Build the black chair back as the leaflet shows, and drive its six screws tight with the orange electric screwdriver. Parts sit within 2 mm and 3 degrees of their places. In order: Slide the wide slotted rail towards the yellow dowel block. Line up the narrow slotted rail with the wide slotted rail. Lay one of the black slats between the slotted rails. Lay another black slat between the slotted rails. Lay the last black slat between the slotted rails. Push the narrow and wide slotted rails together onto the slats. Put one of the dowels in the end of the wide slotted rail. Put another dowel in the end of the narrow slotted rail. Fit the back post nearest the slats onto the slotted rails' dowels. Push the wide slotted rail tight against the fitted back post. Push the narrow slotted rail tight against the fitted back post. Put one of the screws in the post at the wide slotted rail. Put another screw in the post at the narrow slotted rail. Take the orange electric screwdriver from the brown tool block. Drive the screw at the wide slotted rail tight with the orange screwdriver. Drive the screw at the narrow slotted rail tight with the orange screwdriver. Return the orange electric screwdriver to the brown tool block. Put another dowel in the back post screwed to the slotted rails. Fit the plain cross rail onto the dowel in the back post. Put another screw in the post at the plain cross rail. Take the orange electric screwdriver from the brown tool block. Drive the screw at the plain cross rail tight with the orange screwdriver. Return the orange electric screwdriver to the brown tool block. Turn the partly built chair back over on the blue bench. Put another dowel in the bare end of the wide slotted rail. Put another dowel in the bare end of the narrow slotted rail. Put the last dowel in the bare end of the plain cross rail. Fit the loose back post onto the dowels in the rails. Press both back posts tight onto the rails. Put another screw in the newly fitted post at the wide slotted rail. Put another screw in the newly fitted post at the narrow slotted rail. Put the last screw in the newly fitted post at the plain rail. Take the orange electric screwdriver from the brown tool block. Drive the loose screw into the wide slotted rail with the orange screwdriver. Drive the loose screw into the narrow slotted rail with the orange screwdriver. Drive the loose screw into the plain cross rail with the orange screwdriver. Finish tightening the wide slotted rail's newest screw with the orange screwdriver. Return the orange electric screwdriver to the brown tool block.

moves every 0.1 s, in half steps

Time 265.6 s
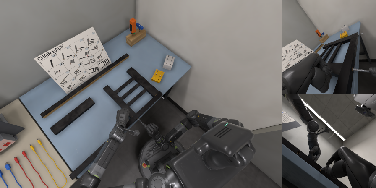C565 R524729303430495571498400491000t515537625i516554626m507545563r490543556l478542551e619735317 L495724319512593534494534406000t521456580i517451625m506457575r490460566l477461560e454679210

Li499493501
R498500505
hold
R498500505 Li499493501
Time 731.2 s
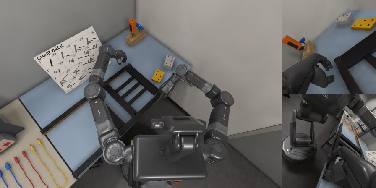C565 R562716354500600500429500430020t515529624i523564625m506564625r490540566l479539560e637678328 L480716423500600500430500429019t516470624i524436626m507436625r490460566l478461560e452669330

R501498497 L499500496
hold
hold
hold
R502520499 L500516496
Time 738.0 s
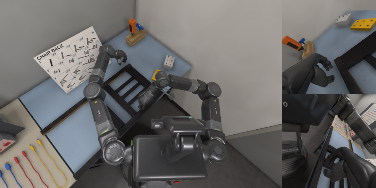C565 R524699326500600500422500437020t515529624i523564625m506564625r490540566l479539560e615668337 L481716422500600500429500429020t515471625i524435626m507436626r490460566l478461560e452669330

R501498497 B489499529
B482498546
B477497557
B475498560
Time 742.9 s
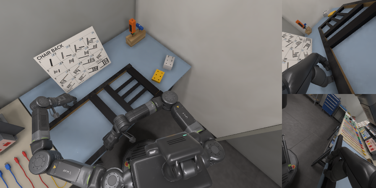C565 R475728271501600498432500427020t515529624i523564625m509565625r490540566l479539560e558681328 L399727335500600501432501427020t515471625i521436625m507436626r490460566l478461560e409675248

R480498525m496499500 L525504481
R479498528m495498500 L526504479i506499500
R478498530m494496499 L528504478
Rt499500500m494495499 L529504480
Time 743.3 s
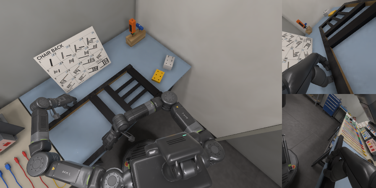C565 R474727271502600498433500426022t516529624i523564625m510568626r490540566l479539560e557681327 L399727334499600502433501426020t515471625i520435625m507436626r490460566l478461560e408674246

Rm493494499 Li507501500
Rt498500500m493493499
Rm493492498 Lt500500499i508501500
Rm493491498
Rt498500500
Rt498500500m493490497 L528504483i508501500
R486500525t498500500m493490497 L523504487
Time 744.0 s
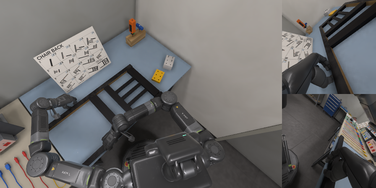C565 R474727271502600498434499425022t515529624i523564625m508567626r490540566l479539560e557681327 L399727334499600502433501425020t515471624i521435625m507436626r490460566l478461560e408674245

R491500521m493489497 L519504493i509502500
R494500517m494489496 L514504497t500500501
R500500515t501500500 L510504498i507501500
R503498514 L504504499i506500499
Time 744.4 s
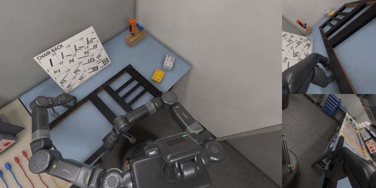C565 R475728270501600499433499426020t514529624i523564625m504564625r490540566l479539560e557681327 L398727336500600501432501427019t515471625i526438625m507436626r490460566l478461560e409674249

R506498510 L500504500i505499500
R506498504m499492497 L496504501i504498500
R506498500m500495498 L495504504i502498500
R506498500 L494504502i500498500
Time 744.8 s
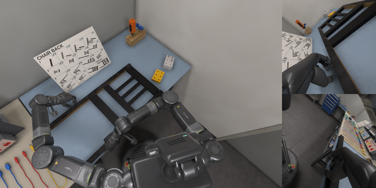C565 R477728270500600500431500428017t515529624i523564625m502558623r490540566l479539560e559681328 L397727337501600500430501428019t515471625i530437625m507436626r490460566l478461560e410675253

Rm501500500
Rm501502501 Li498498501
Rm501504502 Li496500501
Rm501505502 Li495500501
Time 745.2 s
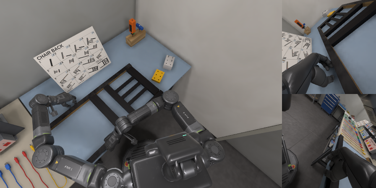C565 R477728270500600500430500429018t515529624i523564625m504560624r490540566l479539560e559681328 L397728337500600500429500429020t515471625i527435626m507436626r490460566l478461560e410675253

Rm502505502 Li496501500
L503496501
hold
Rm501501500
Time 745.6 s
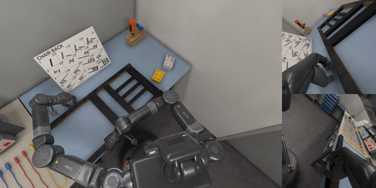C565 R477728270500600500430500429020t515529624i523564625m506564625r490540566l479539560e559681328 L397728337500600500429500429020t515471625i524436626m507436626r490460566l478461560e410675254

hold
hold
R502470499 L502468499
R502446499 L502442499
R503438497 L504436499
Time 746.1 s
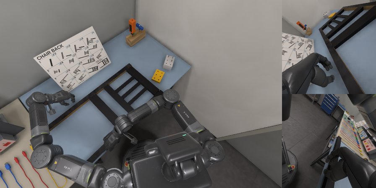C565 R477721270500600500430500429020t515529624i523564625m506564625r490540566l479539560e559678329 L396721337500600500430500429020t515471625i524436626m507436626r490460566l478461560e410673253

R503452497 L503450497
R503472497 L502470499
R502488499 L502488499
L504498499
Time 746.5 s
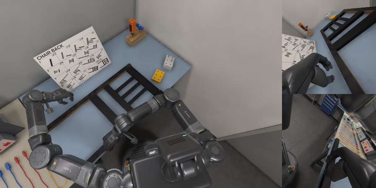C565 R477716270500600500430500429020t515529624i523564625m506564625r490540566l479539560e558675329 L397716337500600500429500429020t515471625i524436626m507436626r490460566l478461560e410671253

hold
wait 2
Rt500499500i500502501
Rt500490502i499512503m499492494
Rt500476502i498527502m499481477
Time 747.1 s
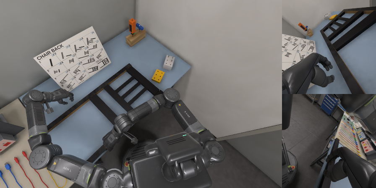C565 R477716270500600500430500429026t515524626i523571627m506560622r490540566l479539560e558675329 L397716337500600500429500429020t515471625i524436626m507436626r490460566l478461560e410671253

Rt500466500i494532499m500480461
Rt500469497i495529496m501489459
Rt500480496i494517496m501497475
Rm500499490
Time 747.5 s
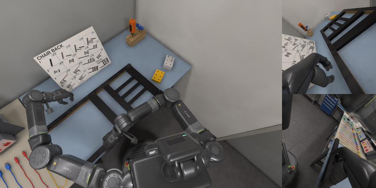C565 R477716270500600500430500429067t515492624i517604625m506543579r490540566l479539560e558675329 L397716337500600500429500429020t515471625i524436626m507436626r490460566l478461560e410671253

Rm500500495
hold
hold
Lt502499500i500497500
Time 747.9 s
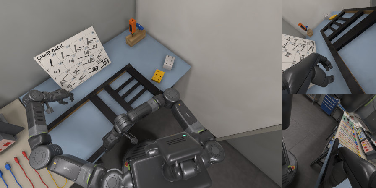C565 R477716270500600500430500429071t515488623i515605624m506543574r490540566l479539560e558675329 L397716337500600500429500429020t515471625i524436626m507436626r490460566l478461560e410671253

Lt523489498i502482501m500490503r500501504
Lt544471487i503451494m500466505r499496528l500501510
Lt548454471i503437482m499436495r495459553l494484537
Lt528444458i501445475m498427477r493406535l484443541
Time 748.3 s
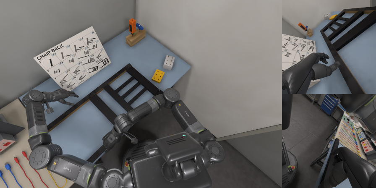C565 R477716270500600500430500429071t515488623i515605624m506543574r490540566l479539560e558675329 L397716337500600500429500429035t557446614i527391622m507402631r489456596l479462573e410671253

Lt498449459i500468478m498450477r494401504l478420516
Lt488469474i500485486m498477484r497434478l485435493
Lt490488491i499496496l496471487
Lt498504504i495515514m499515510r500498497l501495496
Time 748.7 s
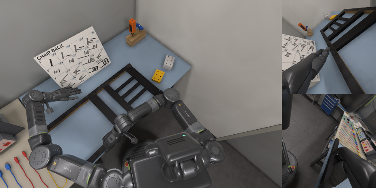C565 R477716270500600500430500429071t515488623i515605624m506543574r490540566l479539560e558675329 L397716337500600500429500429027t558398575i526359600m504352608r483359602l459382591e410671253

Lt497519512i490549528m499557518r501537518l502515509
Lt486533513i491578525m501594493r505584506l509553511
Lt474543505i496574511m502584459r507594471l516574484
Lt470539495i500545500m502548453r506562446l515560462
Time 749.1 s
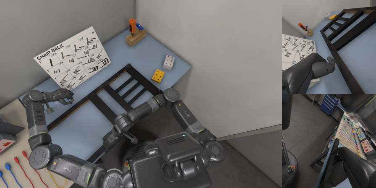C565 R477716270500600500430500429071t515488623i515605624m506543574r490540566l479539560e558675329 L397716337500600500429500429000t539434588i516439628m505451594r488452596l469450593e410671253

Lt478528493m501513472l511526459
Lt488514497i500503499
Lt494503497i500504499m500500495r500500495l501500493
Lt497502498i500504499
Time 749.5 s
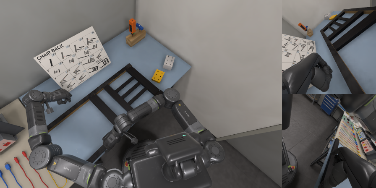C565 R477716270500600500430500429071t515488623i515605624m506543574r490540566l479539560e558675329 L397716337500600500429500429000t522455583i517450625m506456577r490460567l477461560e410671253

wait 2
Lt500500499
hold
L509494501
L530490505502498499500
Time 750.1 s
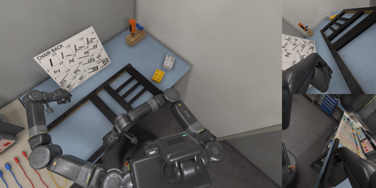C565 R477716270500600500430500429071t515488623i515605624m506543574r490540566l479539560e558675329 L397716337500600500429500429000t521456580i517452625m506456575r490459566l478461560e410671253

L556482512503494497500e494492479
L581476515505492496500
L596472520504492494500
L601472522504492494500
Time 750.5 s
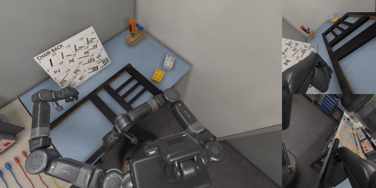C565 R477716270500600500430500429071t515488623i515605624m506543574r490540566l479539560e558675329 L412712341503600502433504426000t521456580i517452625m506456575r490459566l478461560e408670249

L602472524504492494500
L603470521506492493500
L601470522507492495500
L603470521507492495500e503490514
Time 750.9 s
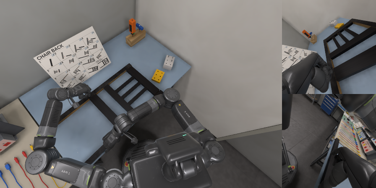C565 R477716270500600500430500429071t515488623i515605624m506543574r490540566l479539560e558675329 L433706346506600506438508422000t521456580i517452625m506456575r490459566l478461560e409669249

L603472521506492493500e505490517
L601472522504492494500e507490527
Re498494501 L601474520504492494500e509492533
L599472523504492494500
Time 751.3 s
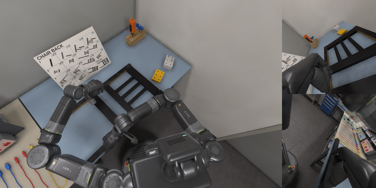C565 R477716270500600499430500429071t515488623i515605624m506543574r490540566l479539560e558675329 L454701350510599510443513419000t521456580i517452625m506456575r490459566l478461560e410667255

L590472520505492496500
L570480513505494496500
L546486508
L522492502
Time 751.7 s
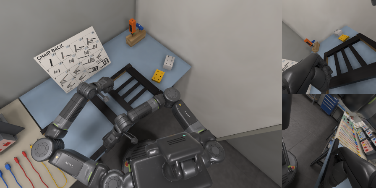C565 R477716270500600500430500429071t515488623i515605624m506543574r490540566l479539560e558674329 L469697354512598513447517417000t521456580i517452625m506456575r490459566l478461560e413666261

hold
hold
hold
B499499502
B496491512
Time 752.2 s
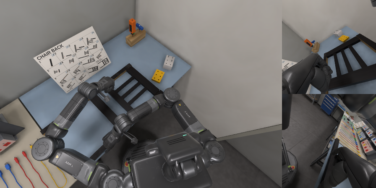C565 R477716270500600500430500429071t515488623i515605624m506543574r490540566l479539560e558674329 L470697354512598513447517417000t521456580i517452625m506456575r490459566l478461560e413666261

B491478528
B486465545
B483455557
B481451562
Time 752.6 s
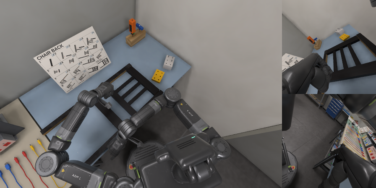C565 R485716262501600499437500422071t515488623i515605624m506543574r490540566l479539560e561674329 L469697345511598514455517412000t521456580i517452625m506456575r490459566l478461560e424666244

B482453561
B485462551
B490474535
B495488516
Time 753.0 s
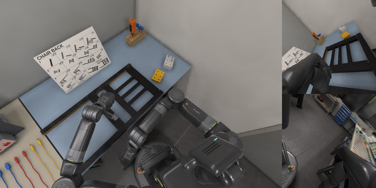C565 R502716249500600500451500413071t515488623i515605624m506543574r490540566l479539560e563674328 L472696328508598516471517406000t521456580i517452625m506456575r490459566l478461560e441666224

hold
hold
hold
hold
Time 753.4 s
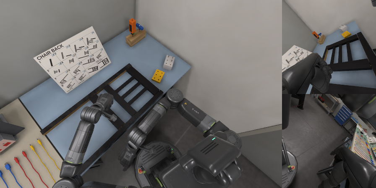C565 R501716249501600500452500412071t515488623i515605624m506543574r490540566l479539560e563674328 L471697328508598516472517406000t521456580i517452625m506456575r490459566l478461560e442666223

hold
hold
hold
hold
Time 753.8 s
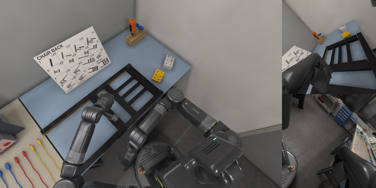C565 R501716249500600500452500412071t515488623i515605624m506543574r490540566l479539560e563674328 L472697328508598516472517406000t521456580i517452625m506456575r490459566l478461560e442666223

hold
hold
hold
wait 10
R522488517500498504500t501511502i500490502e521490522 L524502512502498499500
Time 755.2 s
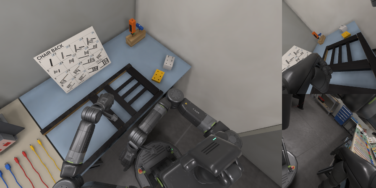C565 R501716249500600500452500412071t515488623i515605624m506543574r490540566l479539560e563674328 L472697328508598516472517406000t521456580i517452625m506456575r490459566l478461560e442666223

R543476537497498510500t501516502i500485502e547482544 L548508524504496499500
R563462557494496513500t500516501i500484501e576486560 L576516539504494499500
R575458565495494515500t500512500i500489500 L587518545506492498500
R579456570495494515500t500511500i500490500 L592520547505492496500
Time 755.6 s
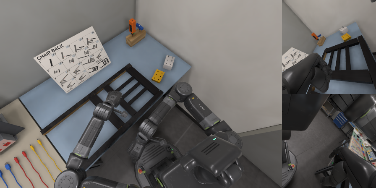C565 R513709259492600497455493411045t515505624i515588626m506543574r490540566l479539560e578671340 L485700335509598519476520405000t521456580i517452625m506456575r490459566l478461560e444667232

R579456570493494516500t500513500i500488500 L592520547507492495500
R579456570493494516500t500513500i500489500 L592520547507492497500
R580456571495494515500t500510500i500489500 L592520547507492497500
R580454571495494515500t500509500i500488500e628506524 L592522547506492498500e537520576
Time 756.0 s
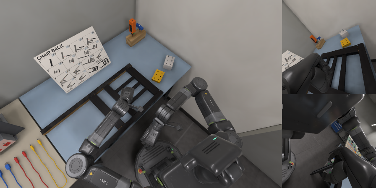C565 R529700274480598492460485410024t515520625i515575626m506543574r490540566l479539560e604674349 L504705346510597524482525405000t521456580i517452625m506456575r490459566l478461560e449671247

R579456570495494515500t500509500i500494500e630506513 L593520549506492498500e543522575
R579456570495494515500t500503500i500494500e629510500 L593520549507492497500e551528574
R580456571495494515500t500504500e629512490 L592520547507492495500e557532572
R577456570493494516500t500506498i500490498r500500499l500500499e624510481 L589520544507492495500e560532569
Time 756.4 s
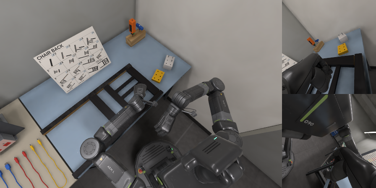C565 R545691289469594488465477409014t515526625i516567626m506543574r490540566l479539560e631675349 L524709356511595528489529405000t521456580i517452625m506456575r490459566l478461560e460677262

R577456569493494514500t500502500i500499500r500499500e616506471 L583520542506492498500e561530562
R577456570494494513500r500500501e609502465 L565514534506494498500e553524548
R576456573495496515500r500500501e600496460 L543508522504496499500
R571462575494500513500l500500501e591494457 L518504508
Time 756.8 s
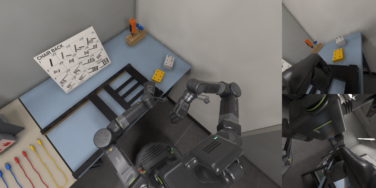C565 R562682303459589483472469409011t515528625i516565626m506543574r490540566l479539559e655676342 L538713364512594531493532406000t521456580i517452625m506456575r490459566l478461560e471681272

R564468584493506509500i499500500e582488457 L504500500
R554478593493516505500 L499496498502500499500
R543488597493526498500
R530500596491532495500
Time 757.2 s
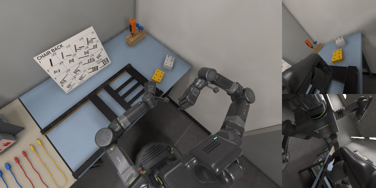C565 R574677322453587483463463414011t515528625i515565626m506543574r490540567l479539560e669673333 L539713364512594532494533406000t521456580i517452625m506456575r490459566l478461560e471682273

R516508588493536492500
R508514581494536490500
R504514576494538490500
R502516575494538490500
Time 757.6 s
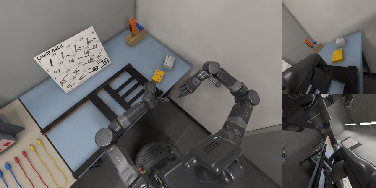C565 R577680340455589490440462429011t515528625i515565626m506543574r490540567l479539560e673672330 L539713364512594532494533406000t521456580i517452625m506456575r490459566l478461560e471682273

R501516573496538489500
R503516572496536489500
R503514572494536490500
R501514573494536490500
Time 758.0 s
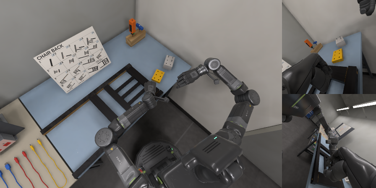C565 R578684356460592497421464450011t515528625i515565626m506543574r490540567l479539560e673672330 L539713364512594532494533406000t521456580i517452625m506456575r490459566l478461560e471682273

R501516573496538489500e490494508
R500516571496536489500e490494508
R501514573494536490500
R501514573494538490500
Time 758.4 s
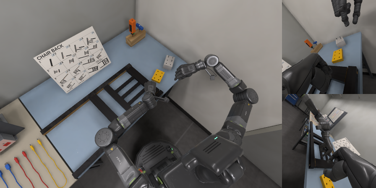C565 R578688371466594501410468471011t515528625i515565626m506543574r490540567l479539560e670672332 L539713364512594532494533406000t521456580i517452625m506456575r490459566l478461560e471682273

R501516573496538489500
R501516573496536489500
R501514573496536489500
R501514573496536489500
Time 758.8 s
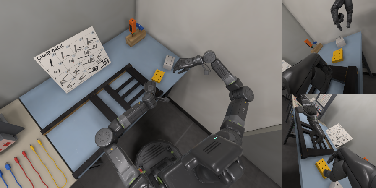C565 R579692389476597505403476501011t515528625i515565626m506543574r490540567l479539560e665672336 L539713364512594532494533406000t521456580i517452625m506456575r490459566l478461560e471682273

R502514575494538490500
R502514575494538490500
R501516573496536489500
R499516574496536489500e458490523
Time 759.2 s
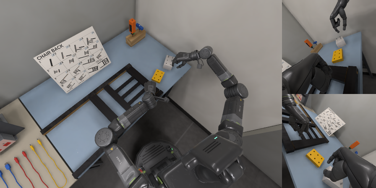C565 R581696405485599505405484528011t515528625i515565626m506543574r490540567l479539560e658672340 L539713364512594532494533406000t521456580i517452625m506456575r490459566l478461560e471682273

R500516575496538489500
R499512574496538489500
R501514573496536489500
R501514573496536489500
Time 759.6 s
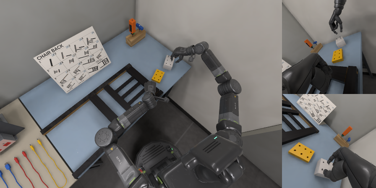C565 R581700422493600503416493553011t515528625i515565626m506543574r490540567l479539560e647670346 L539713364512594532494533406000t521456580i517452625m506456575r490459566l478461560e471682273

R500516571496534489500
R499510556496528491500
R500506537498518494500
R500500515501510497500
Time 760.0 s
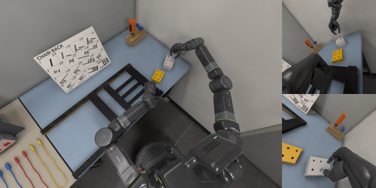C565 R582703434500600499428500569011t515528625i515565626m506543574r490540567l479539560e633667349 L538713364512594532494533406000t521456580i517452625m506456575r490459566l478461560e471682273

hold
L501498497
R500498496
hold
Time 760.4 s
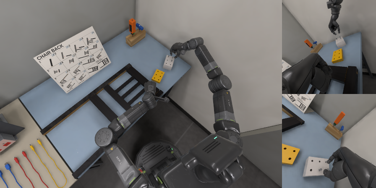C565 R582703435500600500429500570011t515528625i515565626m506543574r490540567l479539560e633667350 L539713364512594532494533406000t521456580i517452625m506456575r490459566l478461560e471682273

hold
R499496496 L499498496
R498496494 L496500495
hold
R499496496 L499498496
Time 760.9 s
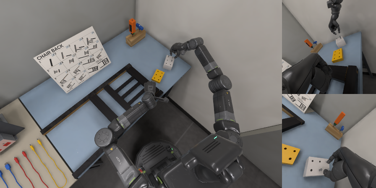C565 R582703434500600500429500570011t515528625i515565626m506543574r490540567l479539560e633667350 L538714364512594532494533406000t521456580i517452625m506456575r490459566l478461560e471682272

hold
hold
R500516496
R502538495
R504548494
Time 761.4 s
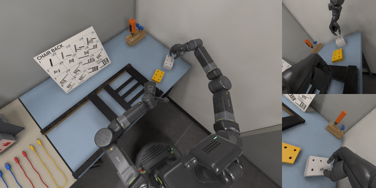C565 R582707434500600500429500570011t515528625i515565626m506543574r490540567l479539560e634669349 L538713364512594532494533406000t521456580i517452625m506456575r490459566l478461560e471682272

R504542494
R502534495
R500524496
R499512496
